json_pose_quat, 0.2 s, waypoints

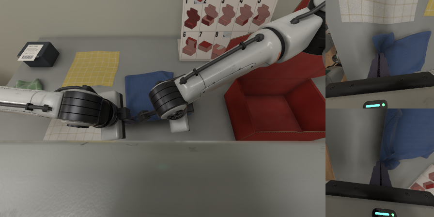R 351 -80 56, 31 -27 -91, 95 13 28, 2. L 327 121 54, 30 -11 -95, 95 13 29, 3. Base. Head 0 62. Camera 134 0 514, 47 0 -88, 0 -100 0
{"right": {"position": [0.351, -0.080, 0.056], "rotation": [0.211, 0.659, 0.722, 0.004], "gripper": 0.002}, "left": {"position": [0.327, 0.121, 0.054], "rotation": [0.153, 0.655, 0.737, 0.058], "gripper": 0.003}, "base": [0.000, 0.000, 0.000], "head": [0.002, 1.082]}

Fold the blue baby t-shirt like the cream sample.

{"right": {"position": [0.335, -0.082, 0.044], "rotation": [0.202, 0.659, 0.725, -0.005], "gripper": 0.000}, "left": {"position": [0.311, 0.119, 0.042], "rotation": [0.143, 0.656, 0.739, 0.049], "gripper": 0.000}, "head": [0.001, 1.081]}
